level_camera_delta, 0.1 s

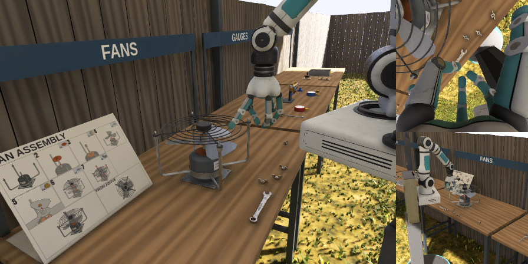R 190 281 808, 0 100 0, 66 0 -75, 21, tips 0 -17 144, 110 -36 132, 10 14 144, -11 16 144, -108 -35 134. Base. Camera 526, -2 35 94, 100 6 0

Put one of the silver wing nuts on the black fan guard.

R511554493500503500508t500494503i503499498m503505502r498502502l496499496
